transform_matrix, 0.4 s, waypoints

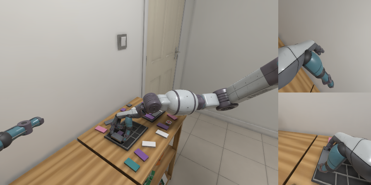R 730 -142 45, 15 54 -83, 96 -27 0, 44, tips 22 13 153, 21 101 155, 9 55 83. L 814 227 384, 36 -93 -9, -93 -37 8, 119, tips 21 13 152, 30 -130 154, 6 -130 154. Camera 455 361 596, 27 -85 -46, -95 -31 2
right matrix: 0.225 0.962 0.152 0.730 0.798 -0.272 0.538 -0.142 0.560 0.000 -0.829 0.045; gripper: 0.044; thumb: 0.022 0.013 0.153; index: 0.021 0.101 0.155; middle: 0.009 0.055 0.083
left matrix: 0.107 -0.927 0.360 0.814 -0.059 -0.368 -0.928 0.227 0.993 0.078 -0.094 0.384; gripper: 0.119; thumb: 0.021 0.013 0.152; index: 0.030 -0.130 0.154; middle: 0.006 -0.130 0.154

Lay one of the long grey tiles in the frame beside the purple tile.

right matrix: 0.226 0.962 0.153 0.729 0.797 -0.273 0.539 -0.143 0.560 0.000 -0.828 0.032; gripper: 0.029; thumb: 0.021 0.018 0.153; index: 0.021 0.097 0.155
